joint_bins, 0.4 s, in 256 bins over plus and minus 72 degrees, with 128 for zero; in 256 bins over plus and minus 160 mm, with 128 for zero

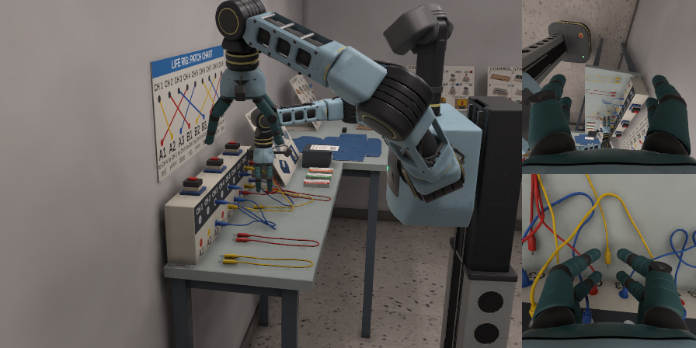R joints 91 71 -96 95 91 -86 -71, 472 -395 80, -2 0 -100, -8 100 0, 21, tips 19 -19 131, 19 19 131, -19 19 131, -19 -18 131. L joints 152 49 -123 82 -45 105 36, 437 272 405, 2 -20 -98, 100 8 0, 112, tips 19 66 131, 19 -66 131, -19 -66 131, -19 66 131. Torso joints 697. Base. Camera 289 1290 638, 11 -95 -29, -99 -11 -1

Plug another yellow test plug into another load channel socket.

122 127 127 127 126 135 128 49 128 128 128 128 128 128 128 128 128 128 128 128 128 128 128 129 128 128 128 255 128 128 128 128 128 128 128 128 128 128 128 128 128 128 128 128
